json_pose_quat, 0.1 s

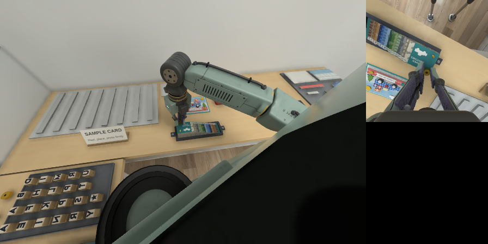R 485 -194 884, 0 0 -100, 0 100 0, 14. Base. Head -33 55. Camera 216 -39 1324, 47 -31 -82, -55 -83 0
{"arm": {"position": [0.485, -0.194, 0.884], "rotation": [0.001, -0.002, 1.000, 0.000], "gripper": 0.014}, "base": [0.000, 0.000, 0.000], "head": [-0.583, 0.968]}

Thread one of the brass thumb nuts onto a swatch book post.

{"arm": {"position": [0.484, -0.194, 0.881], "gripper": 0.008}}
